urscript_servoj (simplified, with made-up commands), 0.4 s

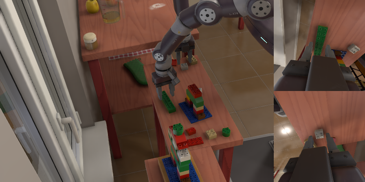R joints 20 55 36 93 -2 -4 -106, 346 -295 810, 0 0 -100, 100 -5 0, 45. L joints -32 80 12 53 0 36 -49, 485 -73 813, -1 1 -100, -99 -17 1, 45. Torso joints 829. Base. Camera 656 958 1759, -3 -75 -65, -98 15 -12
right: servoj([0.3556, 0.9560, 0.6293, 1.6318, -0.0300, -0.0775, -1.8467])
right: rq_move(133)
left: servoj([-0.5530, 1.4033, 0.2017, 0.9197, -0.0026, 0.6223, -0.8467])
left: rq_move(133)
set_torso([0.829])
set_base([0.000, 0.000, 0.0000])

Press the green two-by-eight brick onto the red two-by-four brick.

right: servoj([0.3557, 0.9569, 0.6285, 1.6310, -0.0313, -0.0762, -1.8454])
left: servoj([-0.5527, 1.4173, 0.2035, 0.9116, -0.0025, 0.6102, -0.8470])
